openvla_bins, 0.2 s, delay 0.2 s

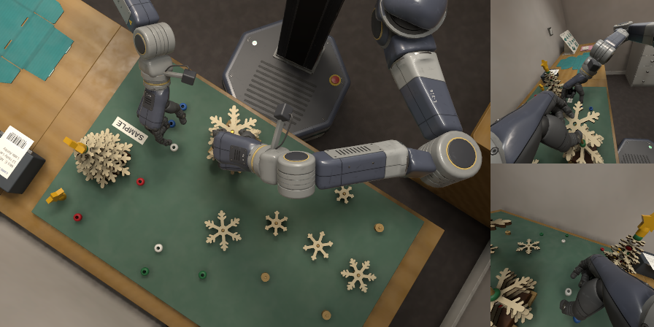R -172 -79 1076, 33 37 87, -54 83 -15, 30, tips 15 16 125, 15 77 125, 6 43 74, -10 40 66, -21 39 60. L -27 -67 952, -2 -31 95, 100 6 4, 13, tips 15 -27 125, 15 -67 125, 6 -43 69, -10 -41 60, -22 -40 55. Base. Camera 1173, 0 -12 -99

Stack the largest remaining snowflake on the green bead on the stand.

128 128 128 128 128 128 79 128 128 128 128 128 128 128 128 128 128 128 128 128 128 128 127 128 131 128 128 128 0 128 128 128 128 128 128 128 128 128 128 128 128 128 128 128 128 128 128
